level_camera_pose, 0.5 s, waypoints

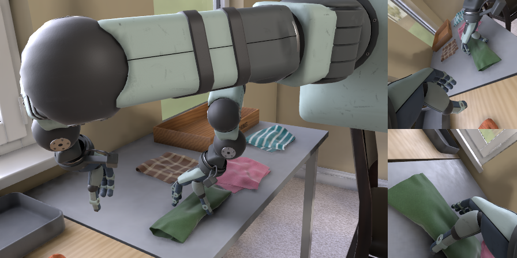R -26 462 767, 0 100 1, -85 -1 52, 81, tips 12 -11 103, 18 86 105, 3 90 105, -11 90 102. L -192 351 624, 0 100 -1, -14 -1 -99, 40, tips 12 -13 104, 18 -66 105, 3 -65 106, -10 -66 102. Base. Camera 1223, -1 33 94, 100 4 0
R494616442500600501415499552081t500500500i500500500m500500500r500500500 L452588406500600499486499401040t500500500i500500500m500500500r500500500 B500500500

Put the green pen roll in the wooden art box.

R494618442499600502415498552080i500503499r500499500
